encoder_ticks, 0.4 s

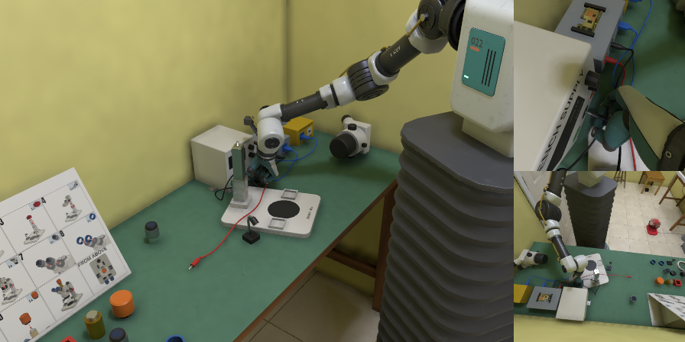R joints -1 48 61 -150 60 -30, 344 -588 741, 61 -13 -78, -74 -45 -50, 0, tips 18 36 107, 18 56 109, 7 45 61, -10 44 55, -22 42 50. Torso joints 419. Base. Camera 757 680 1570, -28 -81 -51, -94 35 -4
2038,2589,2738,336,2732,1707,0,18,36,107,18,56,109,7,45,61,-10,44,55,-22,42,50,419,0,0,2048

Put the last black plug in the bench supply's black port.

2049,2588,2722,336,2727,1696,0,20,54,96,22,38,97,7,45,62,-10,44,55,-22,42,51,419,0,0,2048
